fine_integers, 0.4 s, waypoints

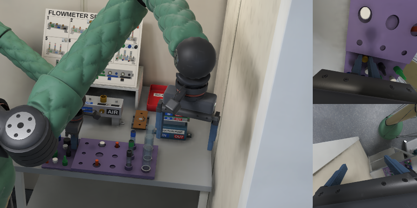R 81 -649 565, 0 0 -100, 0 100 0, 110. L 611 -132 24, 0 0 -100, -98 -21 0, 18. Base. Camera -871 -811 1272, 82 20 -54, 28 -96 7
8060,-64943,56465,7,-31395,-35,11000,61142,-13238,2375,-24425,19757,5,1757,0,0,0

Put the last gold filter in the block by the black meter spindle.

8073,-64967,56450,8,-31396,-32,11000,61778,-13318,3919,-24457,19702,4,1144,6,19,-9
